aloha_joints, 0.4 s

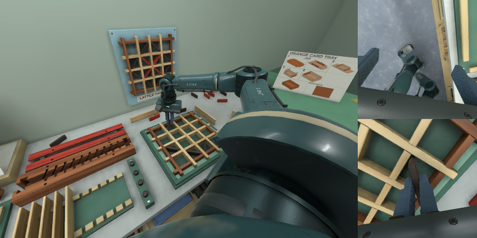R joints 89 71 -99 90 -90 81 -100, 456 -439 67, 0 0 -100, 88 48 0, 9. L joints 102 94 -96 128 -87 95 81, 309 387 146, 0 0 -100, 72 -69 0, 110. Torso joints 404. Base. Head -50 38. Camera 85 -66 495, 51 -60 -62, -77 -64 0
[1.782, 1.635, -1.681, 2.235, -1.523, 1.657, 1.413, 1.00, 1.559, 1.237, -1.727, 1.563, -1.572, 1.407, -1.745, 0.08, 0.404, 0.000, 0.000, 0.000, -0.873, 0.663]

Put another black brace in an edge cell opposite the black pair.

[1.782, 1.634, -1.681, 2.235, -1.523, 1.657, 1.413, 1.00, 1.549, 1.234, -1.729, 1.559, -1.574, 1.395, -1.744, 0.00, 0.404, 0.000, 0.000, 0.000, -0.872, 0.663]
